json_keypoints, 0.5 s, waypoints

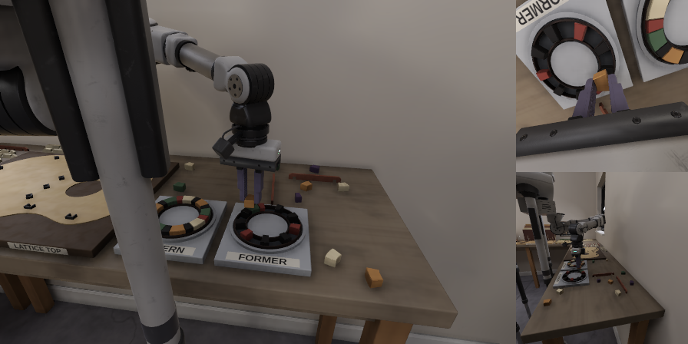R 321 -313 932, 0 -1 -100, 44 90 -1, 20. Base. Camera -157 -253 1220, 89 -14 -44, -14 -99 2
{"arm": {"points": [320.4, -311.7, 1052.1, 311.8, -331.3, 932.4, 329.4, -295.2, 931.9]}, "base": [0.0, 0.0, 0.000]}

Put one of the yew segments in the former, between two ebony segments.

{"arm": {"points": [308.7, -290.4, 1040.2, 304.4, -300.4, 920.3, 313.2, -282.3, 920.1]}}
